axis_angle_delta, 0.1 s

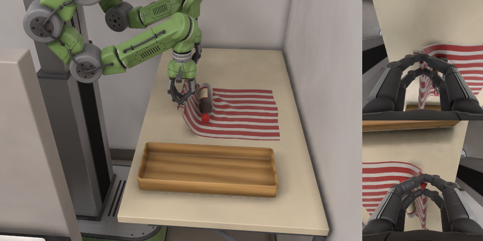R 325 -132 939, -1 0 -100, -100 -2 1, 0, tips 18 -2 146, 18 7 147, -18 8 146, -18 -7 146. L 320 138 932, -1 0 -100, 100 2 -1, 0, tips 17 6 148, 18 -6 145, -18 -6 146, -18 7 147. Base. Camera 462 -1196 1655, -11 79 -60, 99 12 -1

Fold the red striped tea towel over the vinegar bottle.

right position: 5.0 0.1 0.8; rotation: -0.12 0.99 0.00 1.0; thumb: 0.0 2.9 -2.0; index: 0.0 -4.1 -3.1; middle: 0.0 -4.0 -2.9; ring: 0.0 3.9 -2.8
left position: 4.6 0.2 0.9; rotation: -0.12 0.99 0.00 1.0; thumb: 0.1 -3.2 -2.1; index: 0.0 3.9 -2.8; middle: 0.0 4.0 -3.1; ring: 0.0 -4.1 -3.1
base: 0.0 0.0 0.0
